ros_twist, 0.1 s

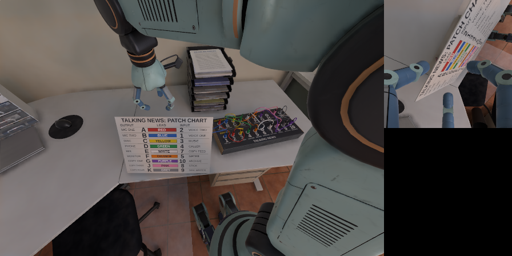R 414 177 1103, 13 -5 -99, -93 35 -14, 64, tips 0 -40 147, 35 20 147, -34 20 147. Base. Camera 54 184 1394, 58 -21 -79, -34 -94 0

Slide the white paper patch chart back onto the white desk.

twist: {linear: {x: -0.103, y: -0.203, z: 0.005}, angular: {x: 0.00, y: 0.00, z: 0.00}}
gripper: {position: 0.064}
thumb: {thumb_x: 0.000, thumb_y: 0.000, thumb_z: 0.000}
index: {index_x: 0.000, index_y: 0.000, index_z: 0.000}
middle: {middle_x: 0.000, middle_y: 0.000, middle_z: 0.000}
cmd_vel: {linear: {x: 0.000, y: 0.000}, angular: {z: 0.00}}
